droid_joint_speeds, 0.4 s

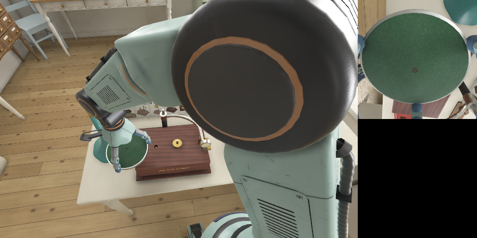R joints -46 22 106 -5 48 69, 328 341 230, 0 1 -100, 94 -33 0, 136, tips 0 -79 147, 65 36 147, -64 36 148. Torso joints 304. Base. Head -8 54. Camera 43 200 759, 58 -8 -81, -14 -99 0

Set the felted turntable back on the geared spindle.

[0.56, -0.18, 0.37, 0.04, -0.22, -1.79, 0.15, 0.000, 0.000, 0.000, 0.000, 0.000, 0.000, 0.000, 0.000, 0.000, 0.000, 0.000, 0.000, 0.000, 0.00, 0.00]
